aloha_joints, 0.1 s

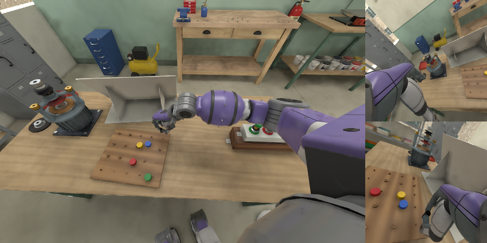R joints 68 45 -67 110 45 -53 35, 470 -65 82, -8 14 -99, 86 52 0, 2, tips 18 33 106, 18 58 108, 7 44 65, -10 42 58. L joints 81 116 -31 127 106 -69 23, 339 382 429, 0 0 -100, -100 0 0, 96, tips 15 12 123, 21 -106 124, 4 -106 125, -12 -107 122. Torso joints 450. Base. Head -24 53. Camera 146 -30 566, 55 -25 -80, -41 -91 0
[1.408, 2.033, -0.533, 2.225, 1.844, -1.197, 0.404, 1.00, 0.015, 0.012, 0.123, 0.021, -0.106, 0.124, 0.004, -0.106, 0.125, -0.012, -0.107, 0.122, 1.189, 0.785, -1.177, 1.920, 0.787, -0.917, 0.613, 0.03, 0.018, 0.033, 0.106, 0.018, 0.058, 0.108, 0.007, 0.044, 0.065, -0.010, 0.042, 0.058, 0.450, 0.000, 0.000, 0.000, -0.420, 0.926]

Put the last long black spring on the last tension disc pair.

[1.407, 2.032, -0.532, 2.225, 1.843, -1.197, 0.404, 1.00, 0.015, 0.012, 0.123, 0.021, -0.106, 0.124, 0.004, -0.106, 0.125, -0.012, -0.107, 0.122, 1.140, 0.914, -1.119, 1.966, 0.781, -0.892, 0.678, 0.00, 0.018, 0.036, 0.105, 0.019, 0.054, 0.106, 0.007, 0.044, 0.065, -0.010, 0.042, 0.058, 0.450, 0.000, 0.000, 0.000, -0.423, 0.926]
